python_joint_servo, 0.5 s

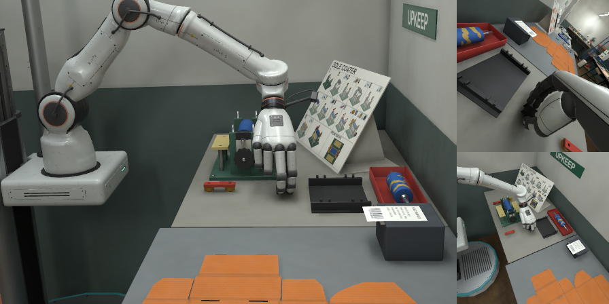R joints 2 35 89 -63 72 87, 685 -154 25, -1 0 -100, 6 -100 0, 32, tips 21 40 177, 33 93 178, 9 93 178, -14 57 93, -30 55 84. Torso joints 441. Base. Camera 669 -1569 532, -9 96 -28, 100 8 -5
arm.servo_j([0.039, 0.603, 1.548, -1.098, 1.257, 1.526])
arm.gripper.move(0.032)
arm.move_thumb(0.021, 0.040, 0.177)
arm.move_index(0.033, 0.093, 0.178)
arm.move_middle(0.009, 0.093, 0.178)
arm.move_ring(-0.014, 0.057, 0.093)
arm.move_little(-0.030, 0.055, 0.084)
torso.move(0.441)
base.move(0.000, 0.000, 0.000)

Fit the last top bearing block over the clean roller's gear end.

arm.servo_j([0.039, 0.602, 1.550, -1.098, 1.256, 1.529])
arm.gripper.move(0.019)
arm.move_thumb(0.021, 0.046, 0.177)
arm.move_index(0.033, 0.085, 0.178)
arm.move_middle(0.009, 0.086, 0.178)
arm.move_little(-0.030, 0.055, 0.083)
